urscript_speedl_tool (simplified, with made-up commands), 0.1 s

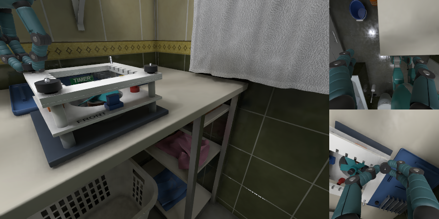R -250 43 289, 0 100 2, -96 0 27, 15, tips 0 -16 145, 12 16 146, -12 16 146. L -394 -8 -41, 0 100 0, 76 0 64, 126, tips 0 75 145, 12 -74 147, -12 -74 147. Base. Head -40 26. Camera 896, 0 44 90, 100 0 0

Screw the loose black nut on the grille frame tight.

right: speedl(in_tool([0.009, 0.006, 0.001, 0.01, 0.01, 2.29]), a=5)
right: rq_move(255)
right: set_thumb([0.000, 0.000, 0.000])
right: set_index([0.000, 0.000, 0.000])
right: set_middle([0.000, 0.000, 0.000])
left: speedl(in_tool([0.000, 0.000, 0.000, 0.00, 0.00, 0.00]), a=5)
left: rq_move(0)
left: set_thumb([0.000, 0.000, 0.000])
left: set_index([0.000, 0.000, 0.000])
left: set_middle([0.000, 0.000, 0.000])
set_base([0.000, 0.000, 0.00])
set_head([0.00, 0.00])
